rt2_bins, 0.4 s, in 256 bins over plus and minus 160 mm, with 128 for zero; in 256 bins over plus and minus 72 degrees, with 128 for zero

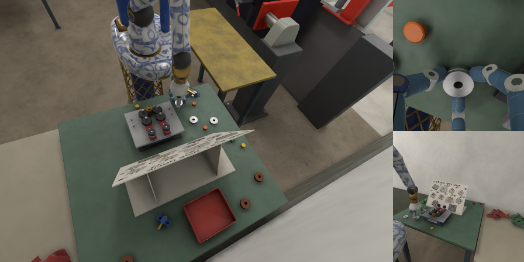R 383 57 14, 1 0 -100, 5 -100 0, 34, tips 0 -25 145, 21 12 146, -22 13 145. Base. Camera 914 -191 725, -42 31 -85, 42 90 12

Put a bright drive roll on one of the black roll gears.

0 133 120 170 128 128 128 222 128 128 128 128 128 128 128 128 128 128 128 128
